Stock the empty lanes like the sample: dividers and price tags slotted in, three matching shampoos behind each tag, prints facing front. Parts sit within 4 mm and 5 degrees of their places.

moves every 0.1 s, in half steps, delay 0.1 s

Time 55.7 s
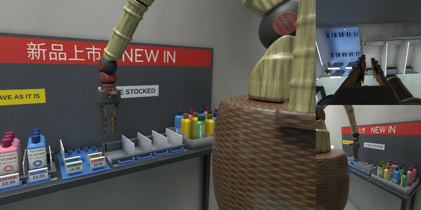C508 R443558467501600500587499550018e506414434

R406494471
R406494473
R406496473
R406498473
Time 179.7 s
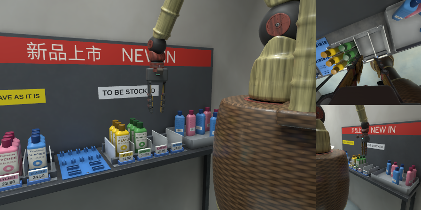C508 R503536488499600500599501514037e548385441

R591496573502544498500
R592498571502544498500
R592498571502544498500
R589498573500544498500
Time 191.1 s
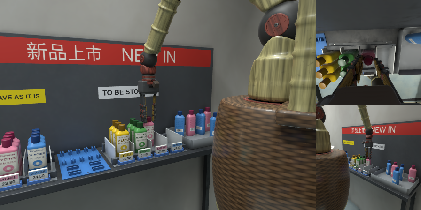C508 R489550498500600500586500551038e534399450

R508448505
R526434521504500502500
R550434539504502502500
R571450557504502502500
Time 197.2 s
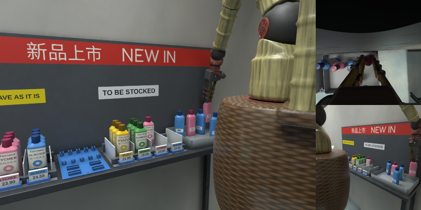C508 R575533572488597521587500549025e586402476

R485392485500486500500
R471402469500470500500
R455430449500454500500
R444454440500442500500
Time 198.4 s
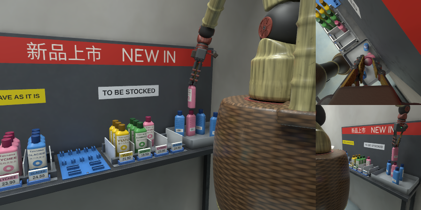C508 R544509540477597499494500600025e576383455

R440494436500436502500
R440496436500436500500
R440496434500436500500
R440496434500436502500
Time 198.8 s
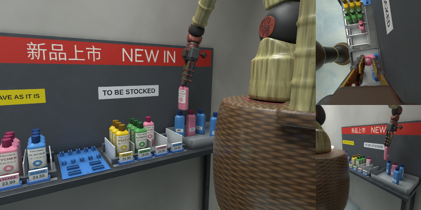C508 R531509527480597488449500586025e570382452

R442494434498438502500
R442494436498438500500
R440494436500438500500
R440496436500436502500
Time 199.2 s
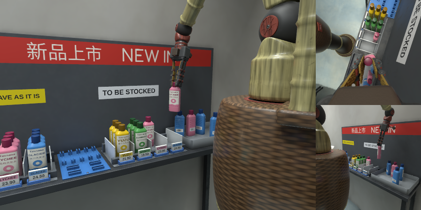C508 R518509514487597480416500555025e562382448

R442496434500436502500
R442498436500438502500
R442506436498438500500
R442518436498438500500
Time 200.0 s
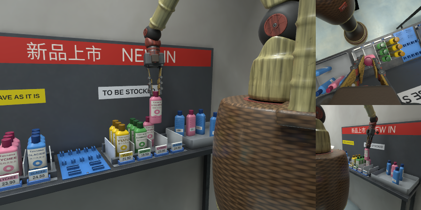C508 R496520491506597477403501476025e546386444

R493572487500490502500
R501558494500496502500
R502542498
R502530498
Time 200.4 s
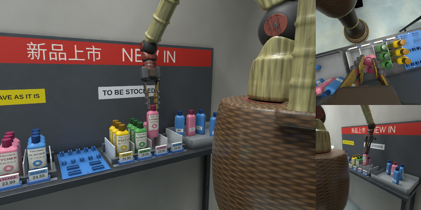C508 R494536488508597477405500469025e539395448

R500512500
R502504498
hold
hold
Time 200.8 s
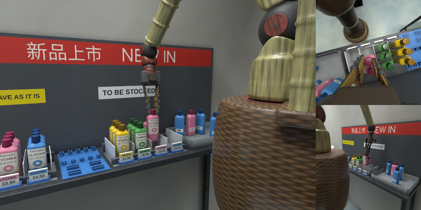C508 R494539488507597477405500469025e538396449

hold
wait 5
R502508504500498500500
R501520510
R499530510
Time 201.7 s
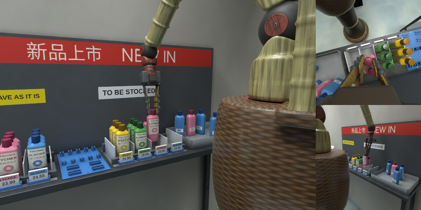C508 R494540489508597477405500468025e537399451

R499532508
R502530502
R504524498
R502514498
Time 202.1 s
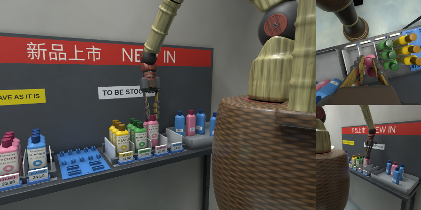C508 R493547491508597477405500468025e535402453

R502508498
hold
hold
hold
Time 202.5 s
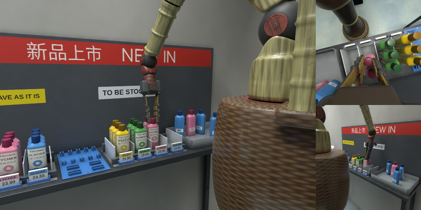C508 R493550491508597477405500468025e534404454

R498494498
hold
R498496498
R500500498
hold
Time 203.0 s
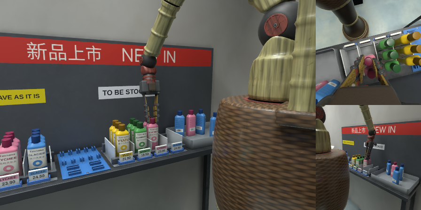C508 R493550491508597477405500468025e534404454

hold
R502500498500500500512
hold
hold
hold
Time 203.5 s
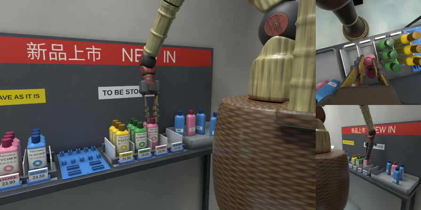C508 R493550491508597477405500468027e534404454

hold
hold
R502494498
R504474500502502500500
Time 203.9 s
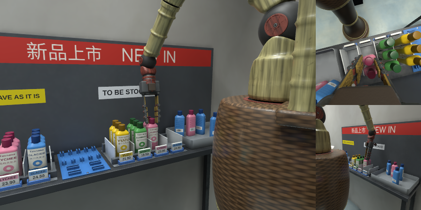C508 R493550491508597477405500468037e534405454

R508450505502510500500
R519436516502526502500
R530434527504544502500
R537448536504556500500
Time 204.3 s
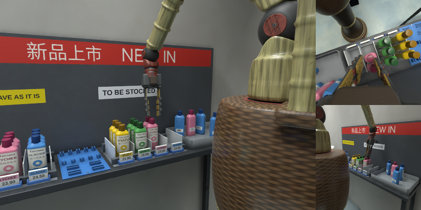C508 R496539494503597478401500486037e541397452

R538464542504560498500
R540480542504562498500
R538484542506562499500
R541490538506562499500
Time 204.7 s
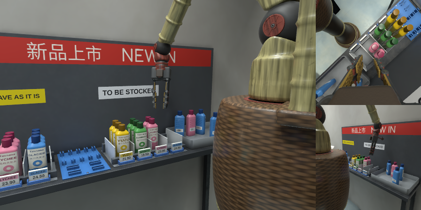C508 R504534503494598482405500530037e549392453

R541492538506562497500
R541496538504562496500
R540496540504562496500
R540498540504562496500
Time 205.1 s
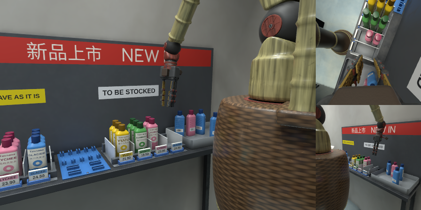C508 R513533512489599489428500569037e555391454

R541496538505560494500
R541496538505560494500
R539496538505562494500
R541496538503562494500
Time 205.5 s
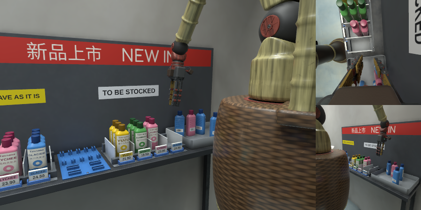C508 R521533521489599496465500594037e559390456

R541496538501562494500
R540496540501562494500
R541498538501562494500
R541498538501562494500
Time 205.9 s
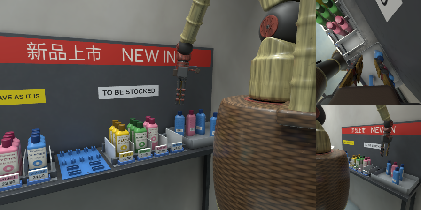C508 R529534530492600500510501600037e562391459

R541498538501564494500
R541498538501564494500
R541500538499562494500
R541504538498562496500
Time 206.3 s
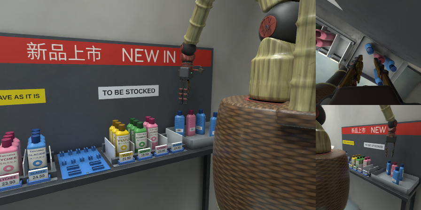C508 R537534538496600502548500588037e564393462

R541510536498560496500
R535516532498554496500
R530522525498546496500
R519528514498530498500
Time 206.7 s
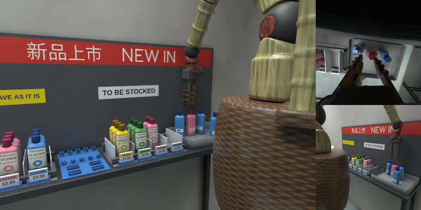C508 R545538546500600500582500558037e566399470

R508528505
R502516498
R500504496502500500500
hold
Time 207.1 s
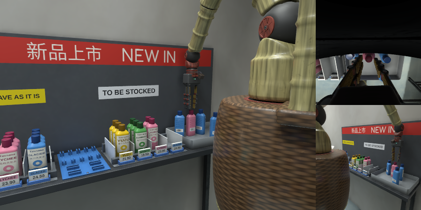C508 R546542547500600500585500553037e566402472

hold
hold
hold
R502516496
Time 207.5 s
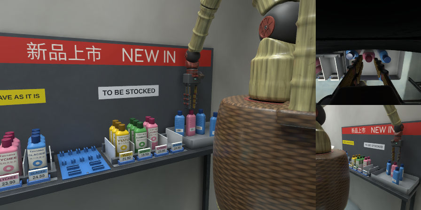C508 R546542547500600500585500553037e566402472

R502532496
R502538496
R500528500
R500514496
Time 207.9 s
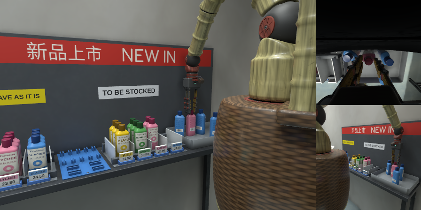C508 R547550547500600500585500553037e566406475

hold
hold
hold
hold
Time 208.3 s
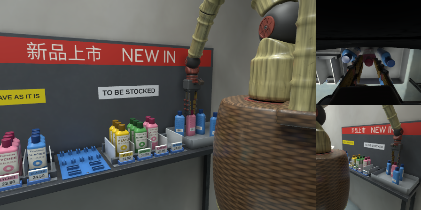C508 R547550547500600500585500553037e566406475

hold
R500496498500500500481
hold
hold
hold
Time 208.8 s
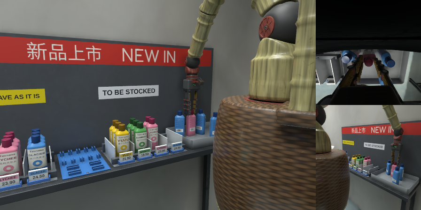C508 R546550547500600500585500553037e566406475

hold
hold
hold
hold
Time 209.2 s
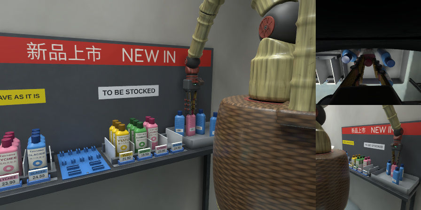C508 R546550547500600500585500553026e566406475

R500498498500500500492
hold
R500484496
R500460496500502500504
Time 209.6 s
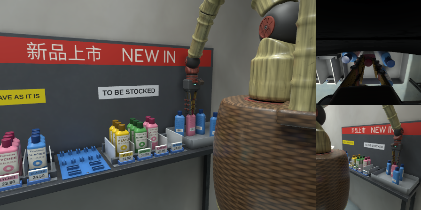C508 R546550547500600500585500553025e566406475

R500428498
R502400498
R501388494500496500500
R497382492500492498500
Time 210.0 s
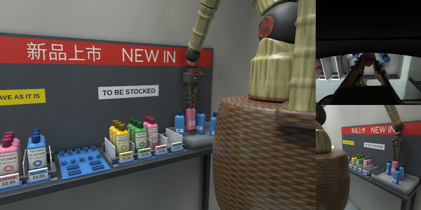C508 R547535547500600500585500552025e568396468

R489384485500482498500
R481390472500466500500
R472408459500450500500
R468430453500440500500
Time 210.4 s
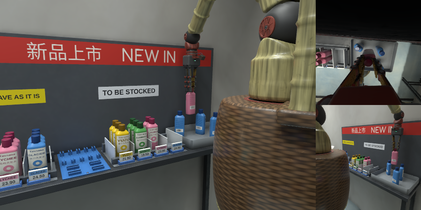C508 R544515544500600500577500564025e568387460

R467454449498434500500
R465470448498434500500
R465482448498434500500
R465490448500434500500
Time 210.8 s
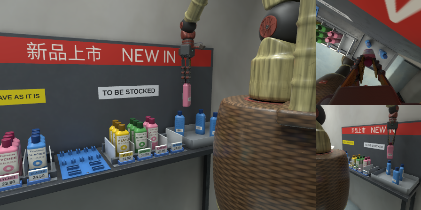C508 R536504533500600500536500593025e567379448

R467492449500436500500
R467494449500436500500
R467494449498434502500
R467496449498434500500
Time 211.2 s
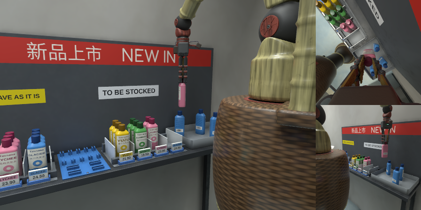C508 R529504523500600501489499599025e565376442

R467494449500436500500
R465494448500436500500
R465496446498434502500
R467496449498434500500
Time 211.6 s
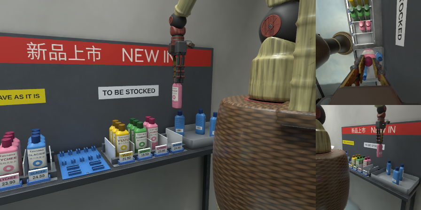C508 R522504512500600501444500583025e563374436

R467496449500436500500
R467494449500436500500
R467496447498434502500
R467496449498434502500
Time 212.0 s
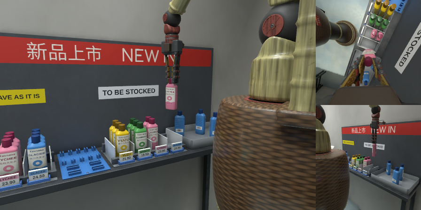C508 R515504503501600500415500553025e562373432

R467498451500436500500
R467504451500436500500
R467512451500436500500
R467524449498436502500
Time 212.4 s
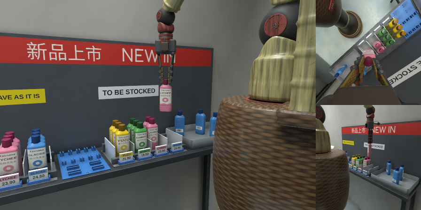C508 R507505492501600501400501502025e559372427

R469544451498436502500
R470566453498440500500
R475582463500452500500
R486592477500470502500
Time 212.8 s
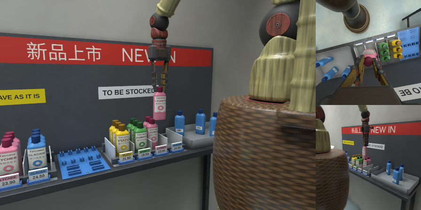C508 R500517482501600500409501459025e552377428

R495584487500484502500
R503572494
R504554498
R504538498
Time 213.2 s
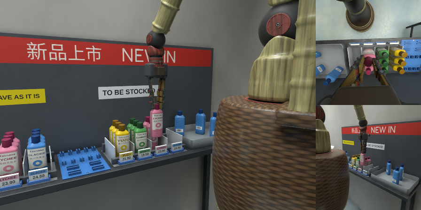C508 R498534480501600500414500449025e545384434

R504522498
hold
R502500498
R502496500
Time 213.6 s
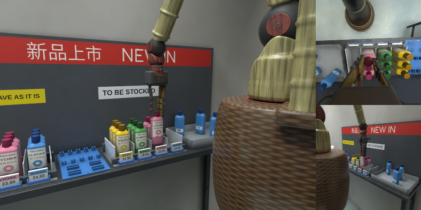C508 R499539480500600500414500449025e544386436

hold
hold
hold
R502508500
R502522502
